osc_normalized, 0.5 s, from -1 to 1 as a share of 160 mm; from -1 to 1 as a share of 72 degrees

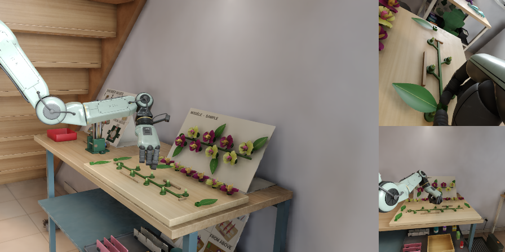R 640 -35 59, 0 0 -100, -1 -100 0, 3, tips 22 39 128, 25 69 131, 8 54 76, -14 52 67. Camera 424 -1309 481, 26 95 -19, 96 -26 5

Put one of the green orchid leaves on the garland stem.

[0.006, -0.007, -0.076, 0.000, 0.001, -0.016, 1.00, 0.000, 0.000, 0.000, 0.000, 0.000, 0.000, 0.000, 0.000, 0.000, 0.000, 0.000, 0.000]
